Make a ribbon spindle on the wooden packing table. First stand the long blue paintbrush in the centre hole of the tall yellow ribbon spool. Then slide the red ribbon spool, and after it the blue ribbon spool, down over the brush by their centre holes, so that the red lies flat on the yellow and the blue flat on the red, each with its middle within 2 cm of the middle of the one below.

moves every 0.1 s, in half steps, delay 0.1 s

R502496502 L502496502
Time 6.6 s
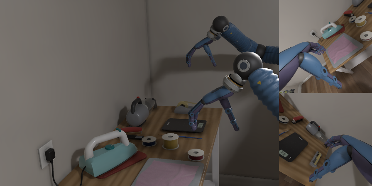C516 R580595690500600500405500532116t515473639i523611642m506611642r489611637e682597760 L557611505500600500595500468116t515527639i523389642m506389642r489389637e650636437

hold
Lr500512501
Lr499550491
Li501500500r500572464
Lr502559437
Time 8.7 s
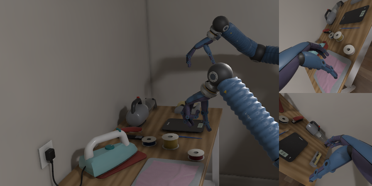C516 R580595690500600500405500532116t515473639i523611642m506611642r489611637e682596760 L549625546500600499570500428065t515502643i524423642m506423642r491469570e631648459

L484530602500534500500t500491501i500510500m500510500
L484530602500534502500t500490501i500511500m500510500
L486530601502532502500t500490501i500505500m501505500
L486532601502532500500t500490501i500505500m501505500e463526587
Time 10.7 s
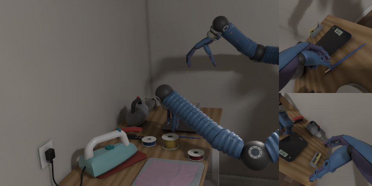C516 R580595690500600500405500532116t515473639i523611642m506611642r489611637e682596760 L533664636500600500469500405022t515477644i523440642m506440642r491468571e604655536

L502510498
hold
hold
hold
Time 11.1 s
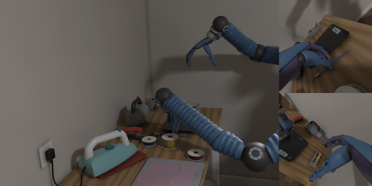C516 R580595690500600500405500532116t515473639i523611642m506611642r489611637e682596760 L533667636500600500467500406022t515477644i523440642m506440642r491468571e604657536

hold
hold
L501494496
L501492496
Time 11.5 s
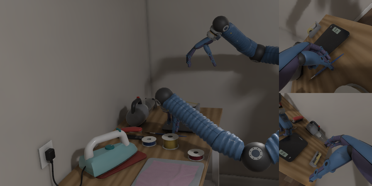C516 R580595690500600500405500532116t515473639i523611642m506611642r489611637e682596760 L533667636500600500467500405022t515477644i523440642m506440642r491468571e604657536

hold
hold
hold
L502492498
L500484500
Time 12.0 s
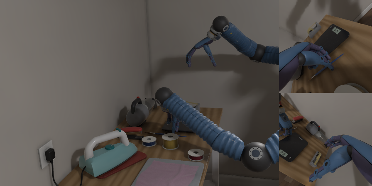C516 R580595690500600500405500532116t515473639i523611642m506611642r489611637e682596760 L533666635500600500467500405022t515477644i523440642m506440642r491468571e604656536

L492480503
L482482511
L463490520500502500500
L446498529
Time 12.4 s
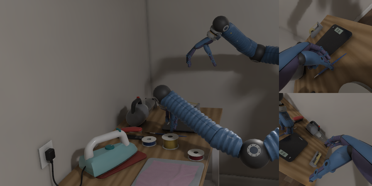C516 R580595690500600500405500532116t515473639i523611642m506611642r489611637e682596760 L530664637500600500467500405022t515477644i523440642m506440642r491468571e603654538

L438508532
L442516531500502502500
L457522523
L474520514
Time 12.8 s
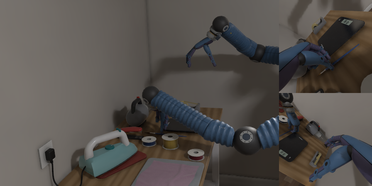C516 R580595690500600500405500532116t515473639i523611642m506611642r489611637e682596760 L518666644501600500466500406022t515477644i523440642m506440642r491468571e600645550

L488520504
L498514500
L502512498
L502510498i501497501
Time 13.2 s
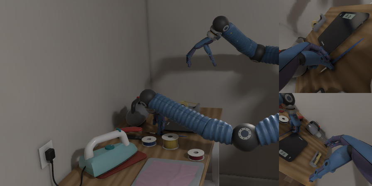C516 R580595690500600500405500532116t515473639i523611642m506611642r489611637e682596760 L515670645500600500466500406021t515477644i523443641m506440642r491468571e600644554

Li501495501
hold
L504506499i502493502
Lt499501500i502492502
Li502491503
Lt499502500
L504504499i502490503
Li502490503
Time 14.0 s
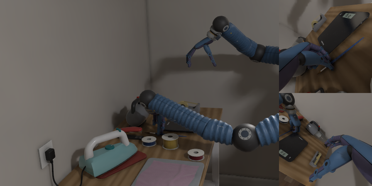C516 R580595690500600500405500532116t515473639i523611642m506611642r489611637e682596760 L515671645500600501466501406022t514478644i523443641m506440642r491468571e600644554

L504502501i502489503
hold
Li502489502
Lt500499500
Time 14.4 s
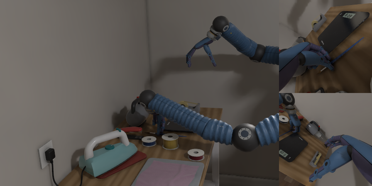C516 R580595690500600500405500532116t515473639i523611642m506611642r489611637e682596760 L515671645500600501466501406024t514479644i524440643m506440642r491468571e600644554

hold
Lt501499500
Lt501498500i500500501m500502500
Lt500495500i500506500m500505500
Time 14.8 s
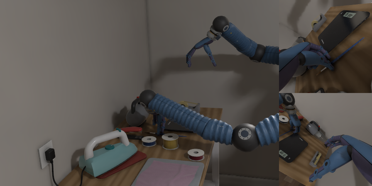C516 R580595690500600500405500532116t515473639i523611642m506611642r489611637e682596760 L515671645500600501466501406025t515478644i524435643m506440642r491468571e600644554

Lt500495500i499508499
L504502497t500495500i499508499m500505500
Lt500495500i500507499m500505500
Li500506500m500505500
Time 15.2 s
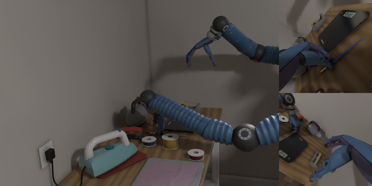C516 R580595690500600500405500532116t515473639i523611642m506611642r489611637e682596760 L515671645500600500466500406014t514474644i524444642m506446642r491468571e600644554

Lt500495500i500505500m500505500
Li500505500m500505500
Lt501495500i500506500m500505500
Lt501499500i500501499m500501499
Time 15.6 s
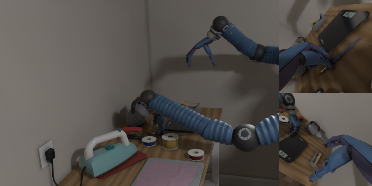C516 R580595690500600500405500532116t515473639i523611642m506611642r489611637e682596760 L515671645500600500466500406006t514472644i524450643m506451643r491468571e600644554

Lt501494500i499501499m500502498r500500498
Lt501492500r500500496
L501498496i499502499
L502490498i499503499m500503499r500500496
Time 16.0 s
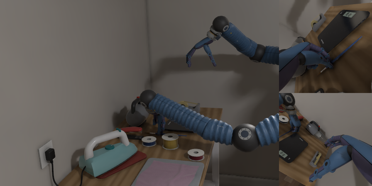C516 R580595690500600500405500532116t515473639i523611642m506611642r489611637e682596760 L515671645500600500466500406005t515471644i524451642m506452642r491468568e600644554

L504476497503500504500r500499496
L506460497504502510500t500493500
L505444493504502514500r500499497
L505426491507500519500
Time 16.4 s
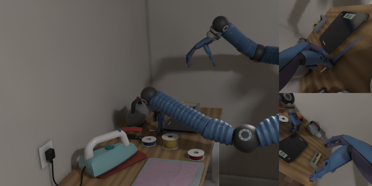C516 R580595690500600500405500532116t515473639i523611642m506611642r489611637e682596760 L515666645495600501465500406005t514471644i523451642m507452642r491467563e600644552

L504414485510500525500r500499497
L504414475511502529500e496496452
L504418471511502533500
L503424465512502535500r500499499
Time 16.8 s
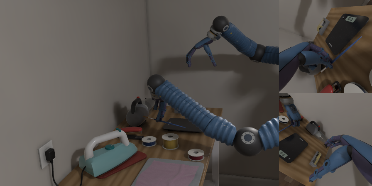C516 R580595690500600500405500532116t515473639i523611642m506611642r489611637e682596760 L515649642477597508465499407005t514471644i523451642m507452642r491466560e599644544

L502434463512502535500
L502440463512500535500
L504444463512500535500
L506450459512502535500
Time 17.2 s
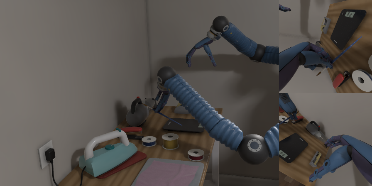C516 R580595690500600500405500532116t515473639i523611642m506611642r489611637e682596760 L514635635453587516465498407005t514471644i523451642m507452642r491465559e600646531

L510460458512502535500
L511464458512502535500
L513468457512502535500
L513472457512502535500
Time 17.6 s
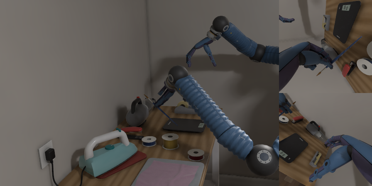C516 R580595690500600500405500532116t515473639i523611642m506611642r489611637e682596760 L514626627433571523464496407005t514471644i523451642m507452642r491465559e604651518

L516476459512502535500
L518480461512502537500
L522484460512502537500
L524490462512502535500
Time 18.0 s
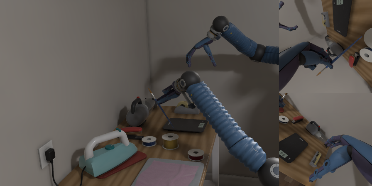C516 R580595690500600500405500532116t515473639i523611642m506611642r489611637e682596760 L517621619418550529464495407005t514471644i523451642m507452642r491465559e610658506

L525494464512502535500
L528504469512500535500
L530508475511500533500
L525508482508500525500
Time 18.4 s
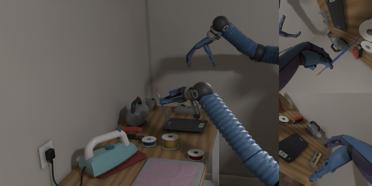C516 R580595690500600500405500532116t515473639i523611642m506611642r489611637e682596760 L521620612409526533465494407005t514471644i523451642m507452642r491465559e620667494

L517504489504500515500
L510502496
hold
L502496500500500502500
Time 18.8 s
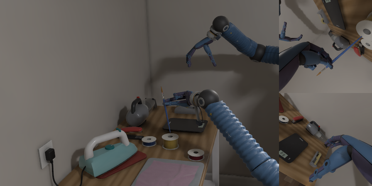C516 R580595690500600500405500532116t515473639i523611642m506611642r489611637e682596760 L524621609407516533465493406005t514471644i523451642m507452642r491465559e626673489

hold
hold
L502500502502502500500
L500506500504502497500
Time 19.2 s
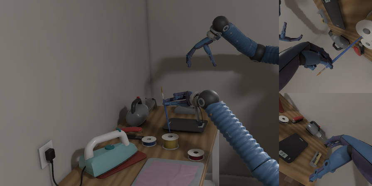C516 R580595690500600500405500532116t515473639i523611642m506611642r489611637e682596760 L524621609407515534465493406005t514471644i523451642m507452642r491465559e626673489

L498518500504500497500
L498528500504500497500
L498538500501500496500
L498544500499500494500e511518504
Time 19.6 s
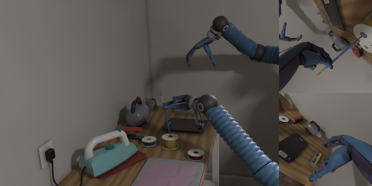C516 R580595690500600500405500532116t515473639i523611642m506611642r489611637e682596760 L523626609408516535464497407005t514471644i523451642m507452642r491465559e628675489

L496546503497500492500e509516507
L497546505497500492500e507514507
L498530502497500494500
L502520502
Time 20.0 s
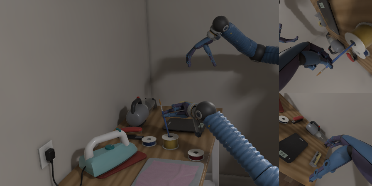C516 R580595690500600500405500532116t515473639i523611642m506611642r489611637e682596760 L522636610409522534464497407005t514471644i523451642m507452642r491465559e630678489

L502506500
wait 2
Li500502499
hold
L502496502
L505496503
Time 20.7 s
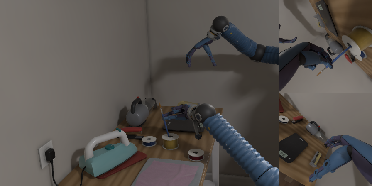C516 R580595690500600500405500532116t515473639i523611642m506611642r489611637e682596760 L522638610409523534464497407005t514471644i524450642m507452642r491465559e631678489

hold
hold
hold
Lt500495500i500501500
Lt500499500m500501500
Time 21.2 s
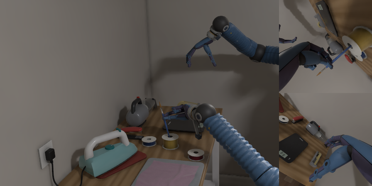C516 R580595690500600500405500532116t515473639i523611642m506611642r489611637e682596760 L522638610409523534464497407005t514471644i524450642m507452642r491465559e631678489

Lt500501500i500499500m500499500
hold
Lt500501500i500499500m500499500
Lt500501500i500499500m500499500
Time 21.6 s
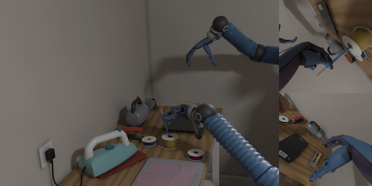C516 R580595690500600500405500532116t515473639i523611642m506611642r489611637e682596760 L522638610409523534464497407007t514472644i524449642m507450643r491465559e631678489

Lt500503501i500497500m500497500
Lt500503501i500495500m500495500r500501503
Lt500501500m500495500r500502506
Lr500502507
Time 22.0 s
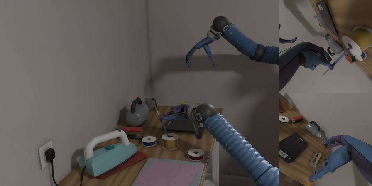C516 R580595690500600500405500532116t515473639i523611642m506611642r489611637e682596760 L522638610409523534464497407013t514474645i524446642m507447643r491466560e631678489

Lt501501500i500496500m500495500r500502507
L506494499t501504500i500495500m500494500
L514490496r500500503
L527482492
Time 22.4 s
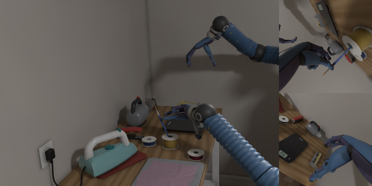C516 R580595690500600500405500532116t515473639i523611642m506611642r489611637e682596760 L523638610409523534464497407020t515476645i524441642m507441643r491469569e631678489

L539476488r500500501
L546472485
L546472483
L536476486
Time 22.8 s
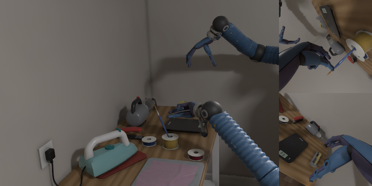C516 R580595690500600500405500532116t515473639i523611642m506611642r489611637e682596760 L529635608409522534464496407025t515478645i524439643m507439643r491469570e633678485

L525484492e508506497
L514490498e505508503
hold
hold
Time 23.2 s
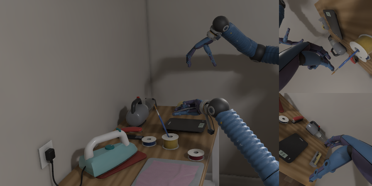C516 R580595690500600500405500532116t515473639i523611642m506611642r489611637e682596760 L535632606409523534464497407025t515478645i524439643m507439643r491469570e635678482

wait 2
Rr500497500
Rr499476498
Rr500435479
Ri501500500r501429449
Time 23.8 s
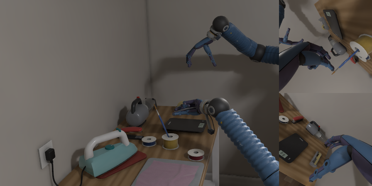C516 R580595690500600500405500532116t515473639i523611642m506611642r489603637e682596760 L535632606409522534464497407025t515478645i524439643m507439643r491469570e635678482

Rr502453443
Rr502486463
hold
Rr501500492
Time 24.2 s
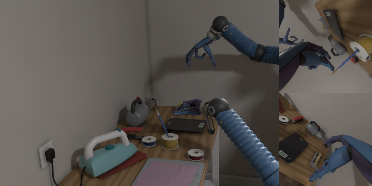C516 R580595690500600500405500532116t515473639i524611642m506611642r491531579e682596760 L535632606409522534464497407025t515478645i524439643m507439643r491469570e635678482

R502498498t500502501i500498500m500498500 L502496500t500502500i500498500m500498500
R500504490498500500500t500505502i500495500m500494500 L503494493502498498500t500505500i500494500m500495500
R498512476496502503500t500508502i500492500m500491500 L504490485505494491500t500509500i500491500m500492500
R492522453494502503500t500510502i500490500m500490500 L506486473508490485500t500511499i500490499m500490499
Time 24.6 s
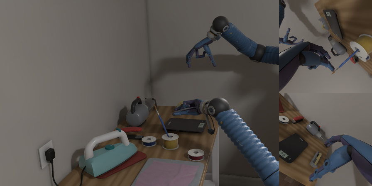C516 R580596689500600500405500532116t515475640i524608642m506608642r492531571e682597760 L535631605409523534465497406029t515480645i524437643m507436643r491469570e635678482

R489532433492502503500t500510501i500490500m500490500 L506482463511488480500t500511499i500490500m500489500
R485542415488504504500t500505500i500495500m500495500 L504478451512484476500t500511499i500489500m500489500
R484546409487504506500t500503502i500495500m500495500 L503476445514480471500t500511498i500489500m500490500
R483548406487504506500t500502501i500496500m500496500 L505474442514480471500t500511498i500489500m500490500
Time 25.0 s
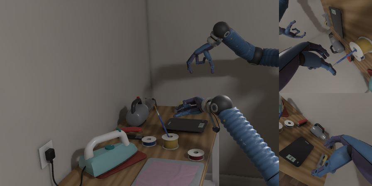C516 R577603676498600494406500534094t515487642i524596642m506596642r492531571e676601755 L535629597410533528473508404056t515494644i524423642m507423642r491469570e636679481

R483550406489504506500e456546454 L505474444514480471500t500511498i500490500m500490500e502502500
R483548406489504506500t500504501i500499500m500499500e456548450 L505474444513480470500i500492500m500492500
R483550406487504506500t500509503i500496500m500497500r500501498 L503476445513480470500
R485548407487504506500t500501499i500499500m500499500r500501500 L503474443514480471500t500502500
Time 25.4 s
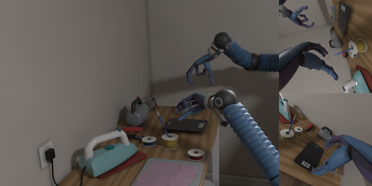C516 R572613655494599486407499537088t515490643i524593642m506593642r492531571e667609746 L536626585416550520491522403083t515507641i524410642m507410642r491469570e637678479

R485550407487504506500t500502501i500498500m500498500 L503474443514480471500
R483548407487504506500t500498497i500502500m500501500 L503474445514480471500
R483548406487504506500t500499497e462548439 L503476445514480471500e493492495
R483548406489506506500i500501500e464550437 L503476443514480471500e493490495
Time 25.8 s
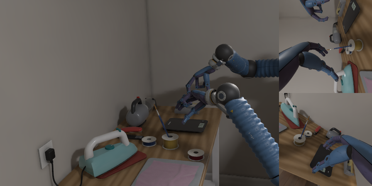C516 R568624635489597477408499540083t515492644i524591642m506591642r492532570e659617736 L537622572426565514510532406086t515509641i524408642m507408642r491469570e636675477

R483550406489506506500e467550434 L503476441513480470500e493486493
R483546407487504506500 L503472441513480470500
R485548407487504506500 L503474443514480471500
R485550405487504508500 L501476443514480471500
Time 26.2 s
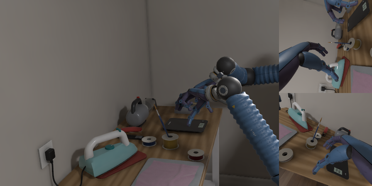C516 R564635614485594469410500543086t515491641i524592642m506592642r492532571e652626723 L538619559439579512531537412086t515509641i524408642m507408642r491469570e635672475

R483550406487504508500e473512444 L501476443514482471500
R484548411489504506500e473506446 L502478447512482474500
R483546420489504506500 L503480457511484478500
R487550429488504504500e484524448 L503486469508490485500
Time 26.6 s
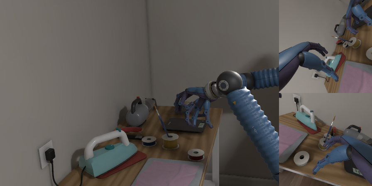C516 R559645594480590462411499546086t515491641i524592642m506592642r492532571e647629711 L538615547455588513550537422086t515509641i524408642m507408642r491469570e634668472

R487546445492504503500e486498464 L503488481505494491500
R490540463494502503500e490496475
R492536477496500503500 L502496500500498498500
R494528489496500503500
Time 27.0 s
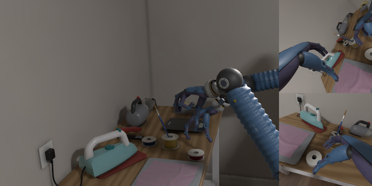C516 R556656582477587457412500548086t515491641i524592642m506592642r492532571e644631703 L539614543461591515557536426086t515509641i524408642m507408642r491469570e633666470

R495514493
hold
hold
hold
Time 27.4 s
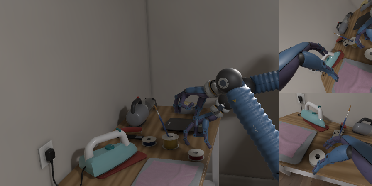C516 R555660579476587456412500548086t515491641i524592642m506592642r492532571e644633701 L539614543462591514557536426086t515509641i524408642m507408642r491469570e633666470

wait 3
R504494501
R505492503
hold
hold
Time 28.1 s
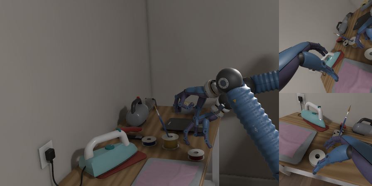C516 R555660580476587456412500548086t515491641i524592642m506592642r492532571e644633702 L539614543462591514557536426086t515509641i524408642m507408642r491469570e633666470

hold
R500502498
R499510494
R496522488
R494528485
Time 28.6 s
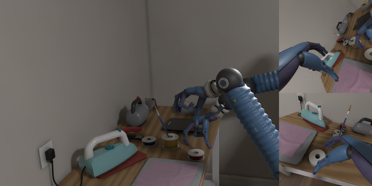C516 R555661579476587456412500548086t515491641i524592642m506592642r492532571e644634701 L539614543462591514557536426086t515509641i524408642m507408642r491469570e633666470

R494528485
R494524489
R497514492
R499506496
